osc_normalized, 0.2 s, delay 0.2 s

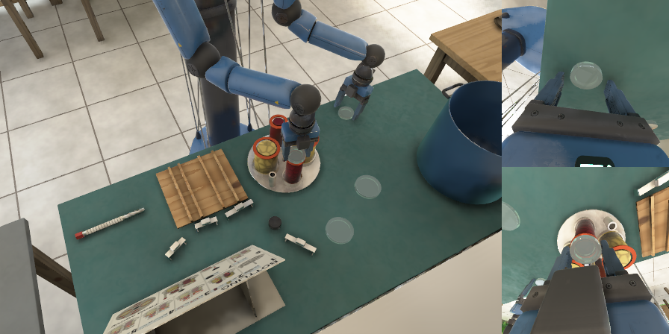R 472 18 155, 0 0 -100, -26 -97 0, 57. L 306 344 25, 7 -26 -96, 97 26 0, 76. Base. Camera 972 -371 1013, -50 24 -83, 44 90 0

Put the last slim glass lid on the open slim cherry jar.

[0.002, 0.001, -0.010, 0.000, 0.000, 0.000, 0.00, -0.002, -0.004, -0.004, -0.007, 0.004, -0.001, 0.23, 0.000, 0.000, 0.000]
